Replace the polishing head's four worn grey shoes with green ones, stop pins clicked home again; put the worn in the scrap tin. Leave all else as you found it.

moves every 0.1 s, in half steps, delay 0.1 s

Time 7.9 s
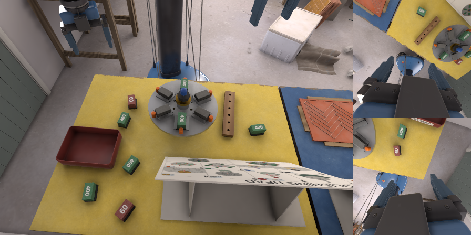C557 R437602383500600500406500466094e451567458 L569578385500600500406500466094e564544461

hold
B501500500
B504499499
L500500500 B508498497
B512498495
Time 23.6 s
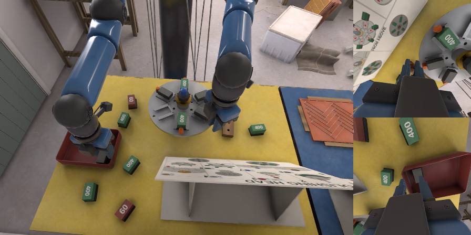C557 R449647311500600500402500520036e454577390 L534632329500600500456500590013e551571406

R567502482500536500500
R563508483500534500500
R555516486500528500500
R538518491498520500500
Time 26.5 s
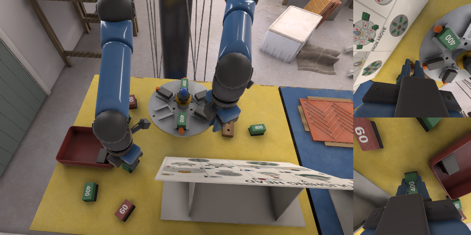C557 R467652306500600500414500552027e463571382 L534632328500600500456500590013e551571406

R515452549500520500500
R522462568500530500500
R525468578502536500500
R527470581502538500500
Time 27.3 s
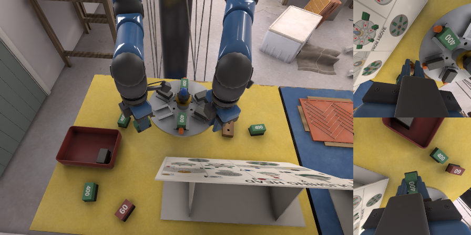C557 R477636335499600499447500585027e464587412 L534632329500600500456500590013e551571406

R511500534502516498500
R504510515502508500500
hold
hold
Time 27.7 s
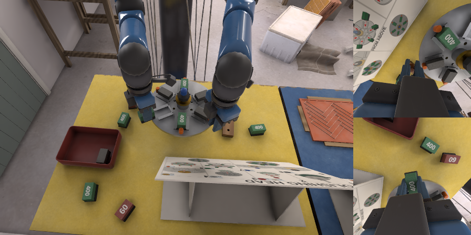C557 R479636342500600500456500590027e464590419 L534632329500600500456500590013e551571406

hold
hold
R506508503
R513516506
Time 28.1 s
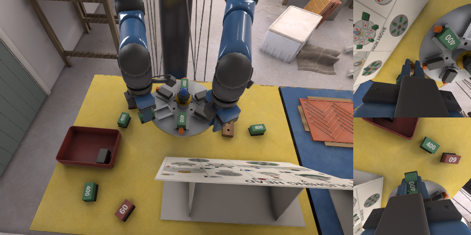C557 R479637341500600500456500590027e464590419 L534632329500600500456500590013e551571406

R523512511
R532502515
R543500522
R551500526
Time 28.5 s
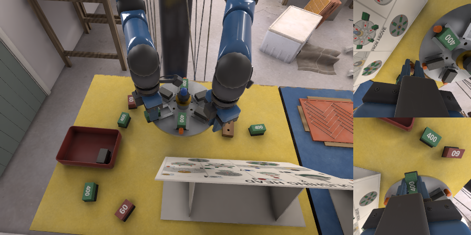C557 R483639344500600500456500590027e464590421 L534632329500600500456500590013e551571406

R542500520
R526502514
R511502506
hold
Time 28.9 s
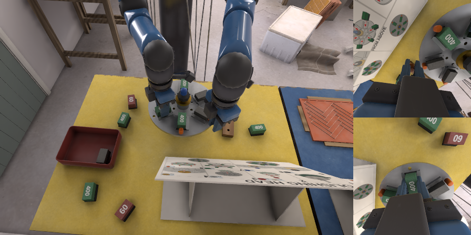C557 R492639348500600500456500590027e466590423 L534632329500600500456500590013e551571406

hold
hold
R502502500500500500515
hold
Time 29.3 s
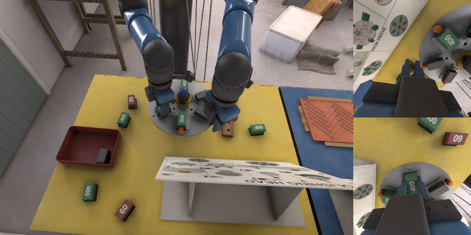C557 R492639348500600500456500590027e466590423 L533632329500600500456500590013e551571406

hold
hold
hold
hold
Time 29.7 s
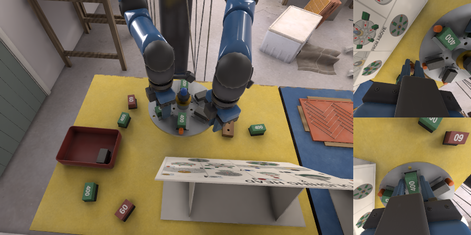C557 R493639348500600500456500590042e466590423 L534632329500600500456500590013e551571407

R498496502
R498482502
R498468500500498500500
R493460503500496500500
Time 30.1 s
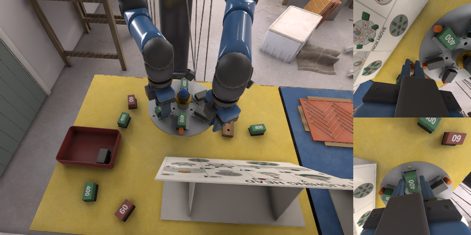C557 R492636348500600500456500590042e466590423 L534632329500600500456500590013e551571406

R482458510500492500500
R463472519500480500500
R443490528500470500500 L498498502
R432502535502466500500 L485496504
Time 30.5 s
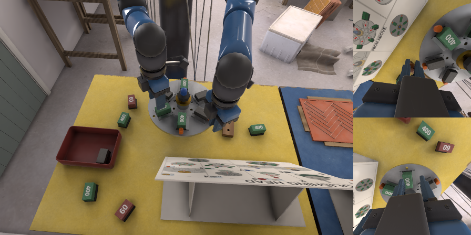C557 R486629351500600499446501584042e464591424 L534632328500600500456500590013e551571406

R430504534500464500500 L468492510
R430504534500464502500 L445486516
R430504534500464502500 L424484523
R430504534500464500500 L411486527
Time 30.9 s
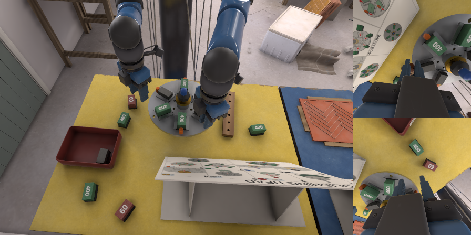C557 R470630359500600500425500566042e460592434 L524630331500600500456500590013e548571407

R430504534500464500500 L405488527
R431504532502462502500 L401494528
R433504533502464502500 L403498528
R435504531500466502500 L405498527
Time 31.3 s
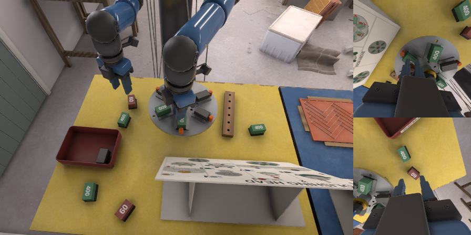C557 R455631366500600500409500542042e459592442 L503628337501600500456500590013e539569409

R441504528500470502500 L411500525
R458502522500478502500 L426504522
R476502515500486500500 L445512516
R489500504 L470528510
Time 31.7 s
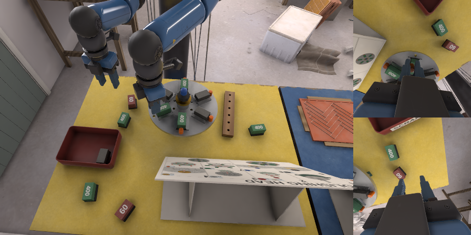C557 R444632372500600500403500523042e460592447 L485629342501600500456500590013e529565409

R498498500502498502500 L490538503
L500534500
R500500500500500500500 L502522500
L502512502
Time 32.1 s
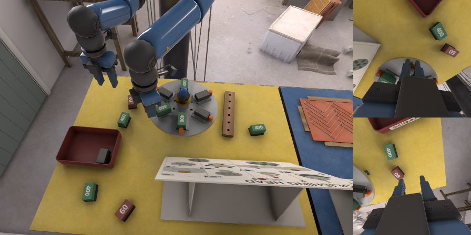C557 R443632372500600500402500521042e461592447 L482635343500600500456500590013e526562408

hold
hold
hold
L502504500
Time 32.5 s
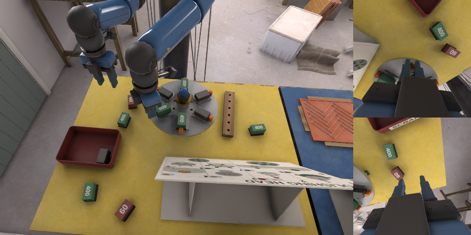C557 R443632372500600500402500521042e461592447 L482637343500600500456500590013e526562408

L502508500
L502512500
L502516500
L500518500
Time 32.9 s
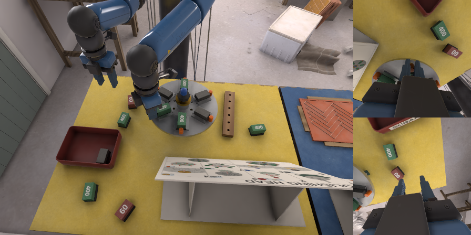C557 R443632372500600500402500521042e461592447 L483639343500600500456500590013e526562408

L500522500
L500520500
hold
L500504500
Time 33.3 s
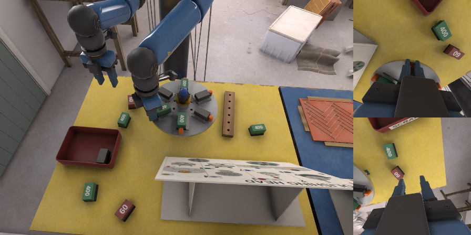C557 R443632372500600500402500521042e461592447 L483641343500600500456500590013e526560407

R500500498 L500496500
hold
L500496500
hold
